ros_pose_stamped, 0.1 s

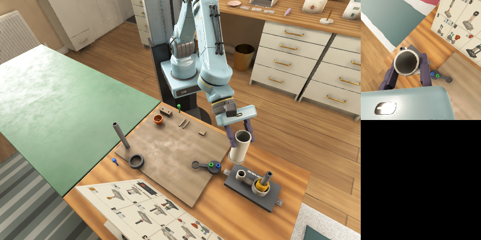R 747 -71 249, 82 -2 -57, -3 -100 0, 42. Camera 978 -270 701, -62 14 -77, 31 95 -8
pose: {position: {x: 0.7466, y: -0.0714, z: 0.2487}, orientation: {x: 0.887, y: -0.012, z: 0.462, w: 0.005}}
gripper: {position: 0.0424}

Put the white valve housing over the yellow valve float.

pose: {position: {x: 0.7747, y: -0.0525, z: 0.2568}, orientation: {x: 0.881, y: 0.095, z: 0.461, w: -0.052}}
gripper: {position: 0.0332}
